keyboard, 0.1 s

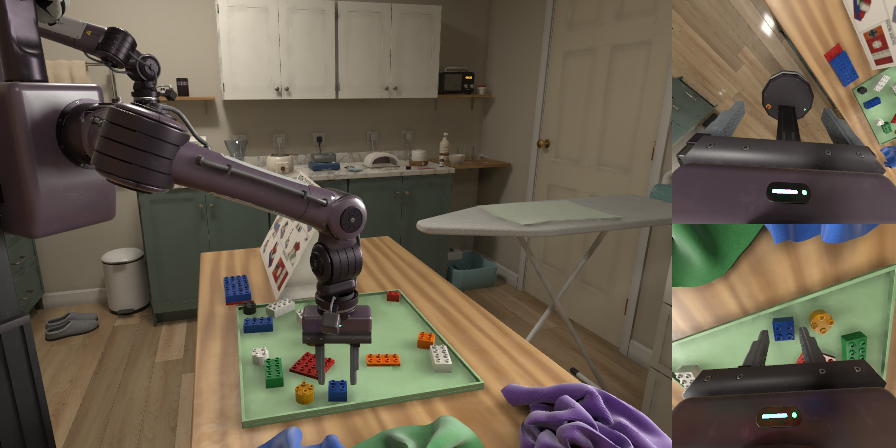R -2 451 671, 0 100 0, -100 0 1, 43. L -488 128 1209, 0 100 0, 87 0 -49, 110. Base. Camera 497, 0 27 96, 100 1 0

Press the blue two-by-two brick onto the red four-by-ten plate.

R> f7 w1
